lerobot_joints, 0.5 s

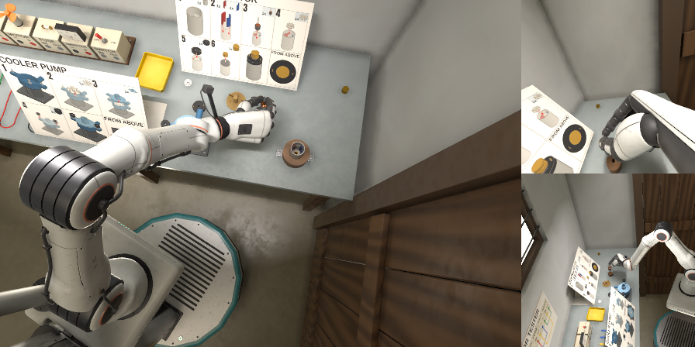R joints -5 30 122 63 -46 50, 734 -35 133, 74 19 -64, 27 -96 2, 0, tips 21 54 176, 23 77 178, 9 63 95, -14 59 84, -31 58 77. Torso joints 575. Camera 349 -258 1114, 18 11 -98, 53 -85 1
{"j1.pos": -5.2, "j2.pos": 30.3, "j3.pos": 122.4, "j4.pos": 62.7, "j5.pos": -45.8, "j6.pos": 50.0, "grip.pos": 0, "thumb_x.pos": 21.1, "thumb_y.pos": 54.1, "thumb_z.pos": 176.4, "index_x.pos": 23.1, "index_y.pos": 76.9, "index_z.pos": 178.0, "middle_x.pos": 9.0, "middle_y.pos": 62.8, "middle_z.pos": 94.8, "ring_x.pos": -13.8, "ring_y.pos": 59.1, "ring_z.pos": 84.2, "little_x.pos": -30.6, "little_y.pos": 57.8, "little_z.pos": 76.7, "t1.pos": 575.4}

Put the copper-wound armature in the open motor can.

{"j1.pos": -3.5, "j2.pos": 20.9, "j3.pos": 123.7, "j4.pos": 88.0, "j5.pos": -49.5, "j6.pos": 34.3, "grip.pos": 0, "thumb_x.pos": 22.4, "thumb_y.pos": 58.6, "thumb_z.pos": 175.4, "index_x.pos": 23.4, "index_y.pos": 72.4, "index_z.pos": 176.4, "middle_x.pos": 9.0, "middle_y.pos": 62.7, "middle_z.pos": 94.4, "ring_x.pos": -13.9, "ring_y.pos": 59.6, "ring_z.pos": 83.6, "little_x.pos": -30.0, "little_y.pos": 57.8, "little_z.pos": 76.8, "t1.pos": 575.3}
